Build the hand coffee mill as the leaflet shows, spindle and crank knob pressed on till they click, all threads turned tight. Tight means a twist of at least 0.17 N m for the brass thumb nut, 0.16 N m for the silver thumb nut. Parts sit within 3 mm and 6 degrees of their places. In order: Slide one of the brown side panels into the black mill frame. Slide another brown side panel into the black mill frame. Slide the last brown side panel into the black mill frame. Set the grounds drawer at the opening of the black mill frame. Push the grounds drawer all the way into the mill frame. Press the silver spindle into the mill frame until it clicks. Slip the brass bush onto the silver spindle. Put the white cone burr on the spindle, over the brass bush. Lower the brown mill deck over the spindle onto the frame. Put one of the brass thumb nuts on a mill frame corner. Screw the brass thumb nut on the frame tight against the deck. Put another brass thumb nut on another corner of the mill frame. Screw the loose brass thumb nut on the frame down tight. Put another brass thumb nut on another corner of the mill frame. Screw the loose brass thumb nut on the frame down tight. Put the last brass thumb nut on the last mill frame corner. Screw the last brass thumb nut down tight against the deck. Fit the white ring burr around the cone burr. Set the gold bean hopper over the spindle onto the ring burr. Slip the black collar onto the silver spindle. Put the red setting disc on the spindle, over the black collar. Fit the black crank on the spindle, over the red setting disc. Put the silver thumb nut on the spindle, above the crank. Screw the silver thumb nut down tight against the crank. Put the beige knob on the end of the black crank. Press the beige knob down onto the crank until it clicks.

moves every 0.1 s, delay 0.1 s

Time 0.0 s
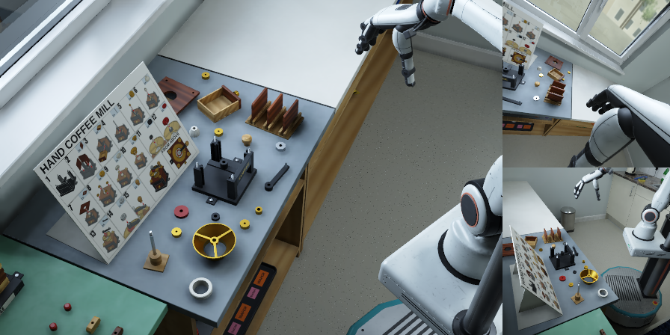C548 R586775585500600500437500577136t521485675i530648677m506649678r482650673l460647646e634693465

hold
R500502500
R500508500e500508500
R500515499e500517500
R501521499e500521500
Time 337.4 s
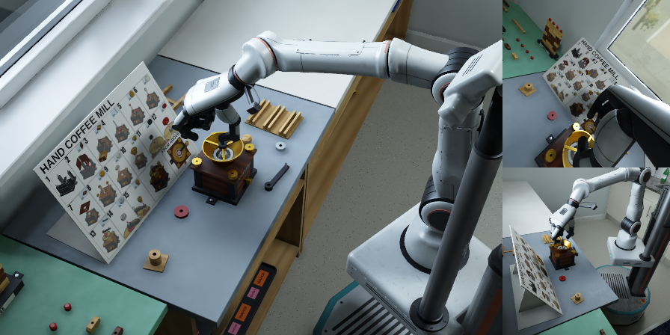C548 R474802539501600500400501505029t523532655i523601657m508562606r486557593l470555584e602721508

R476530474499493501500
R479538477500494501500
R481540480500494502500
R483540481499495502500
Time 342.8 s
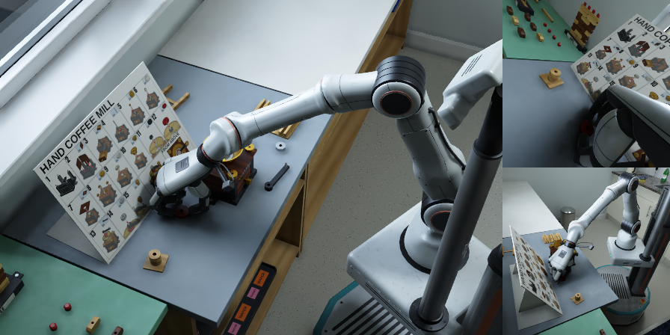C548 R459847524500600500400500490017t524539654i524593656m509562602r486557592l470556582e577729512

Rt501506499i501494499m500500496r500500496l501501496
Rm501500496r500500496
Rm501500496r500501496l500501497
Rm500500496r500501496l500501497
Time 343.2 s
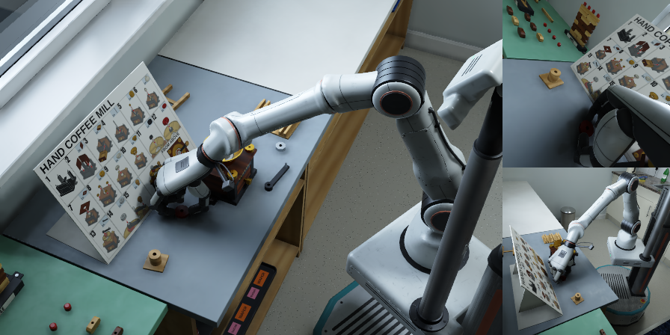C548 R459847524500600500400500490016t524539655i525592656m509562597r486557586l470557578e577729512

Rm500500496r500501496l500501497
R501495500m500500496r499501496l500501497
R502487501
R505474504500501500500t501507498i501494498m500501497r499502498l500501498
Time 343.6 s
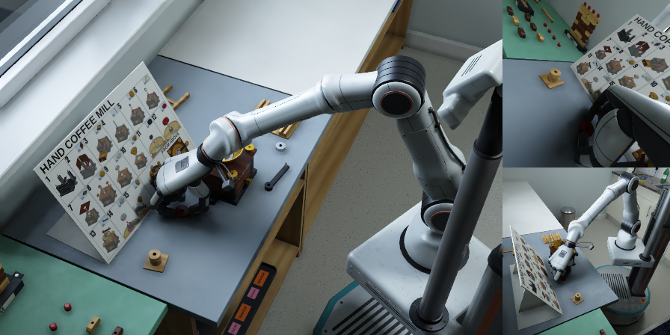C548 R459846524500600500400500490015t524540655i525591656m509562591r486559581l469558574e578729512

R509462508500502500500
R512453511500503500500
R513450512500504499500
R514448513500504499500
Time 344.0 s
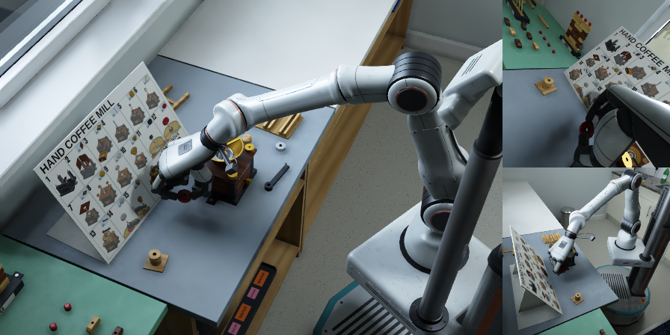C548 R462829527499600500400499494015t525540655i525590656m509563589r485560580l469559572e589724510

R514448513500503499500
R514447513500503499500
R514448512500504499500
R516451515500505499500
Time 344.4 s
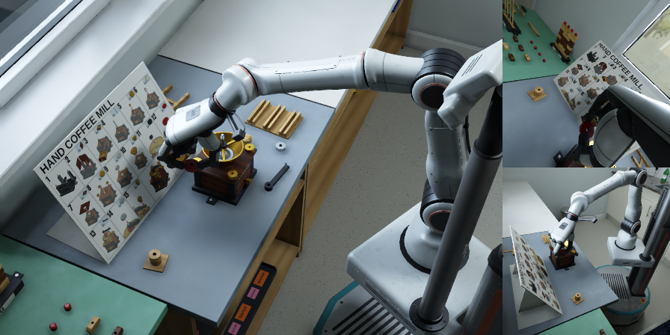C548 R468807533500600500400500499015t525540655i525590656m509563589r485560580l469559572e599721509

R521456520500505499500
R527470525500507499500
R532484530500509499500
R530495528500508499500
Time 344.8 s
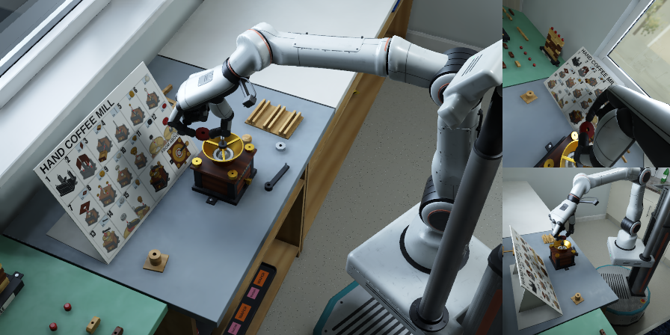C548 R477791542500600500400500509015t525540655i525590656m509563589r485560580l469559572e608720507

R522500521500505499500
R512504512500503499500
R505505505
R502503501t500505498i500497500m500501500r500501499
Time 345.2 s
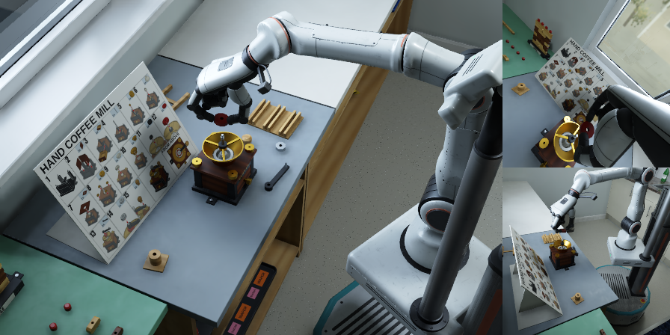C548 R485792550500600499401500517015t525540655i525590656m509563589r485560580l469559572e611720506

R501501500t500504498i500499500m500501502r500500501l501500501
Rm500500503r500500502l501499502
Ri500498499m500499504r500499503l501499503
Rt500503499m500499503
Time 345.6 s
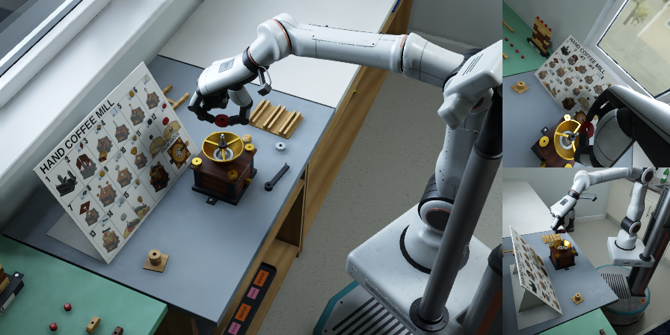C548 R485793550500600499401501516015t524541655i525591657m509563592r486560582l469559574e611720506

hold
hold
R501504499
R501510499m500500501r500500501l501499501
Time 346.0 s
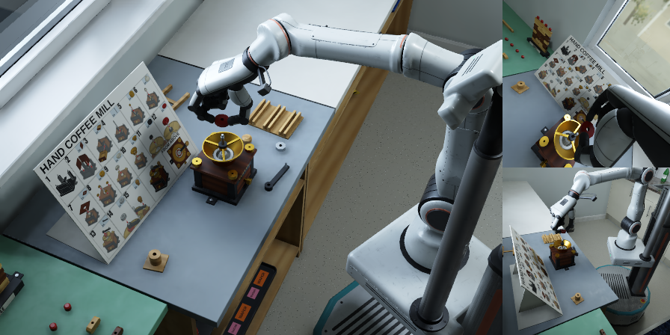C548 R485793550500600500401500516015t524541655i524591657m509563594r486559583l469558575e611720506

R501514498
R502516498
R502514499
R501511499
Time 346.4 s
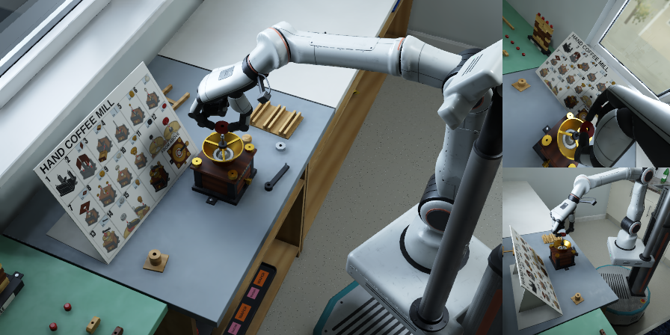C548 R485800549501600499401501516015t524541655i524591657m509563595r486559584l470557576e611720506

R501507500
R501503501
R501501501
R500502501
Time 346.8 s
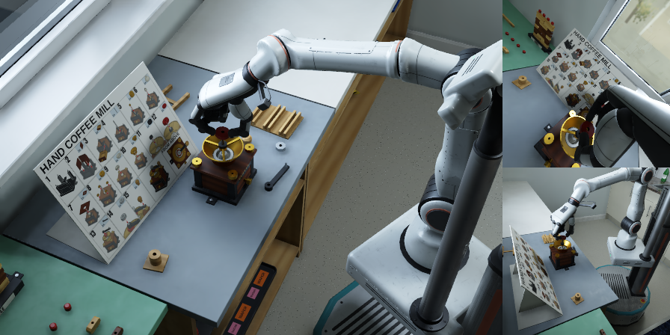C548 R485802550500600499401501516015t524541655i524591657m509563595r486559584l470557576e610720506

R500503501
R500503501
hold
R501500500
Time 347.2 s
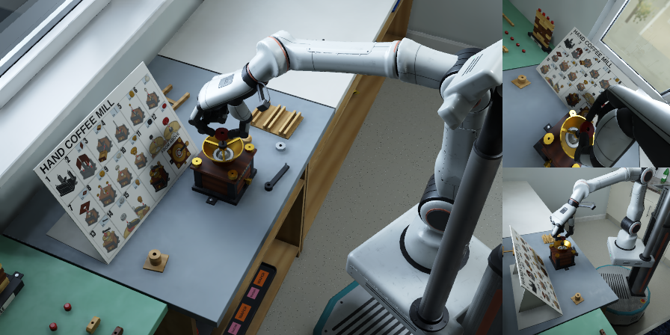C548 R485804550501600499401501516015t524540655i524591656m509563595r486559584l470557576e609720506

hold
hold
hold
R501503500
